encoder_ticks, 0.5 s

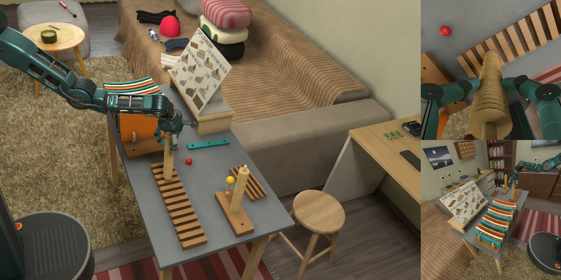R joints 23 43 50 33 -70 122, 624 -163 997, 0 0 -100, -86 -50 0, 32, tips 0 -25 151, 21 12 151, -21 12 151. Torso joints 832. Base. Camera 237 -1200 2014, 36 66 -66, 91 -39 11
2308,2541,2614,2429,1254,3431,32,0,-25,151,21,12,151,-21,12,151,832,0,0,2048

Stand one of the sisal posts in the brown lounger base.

2292,2511,2795,2445,1077,3441,18,0,-1,140,-7,-4,133,8,-5,133,832,0,0,2048
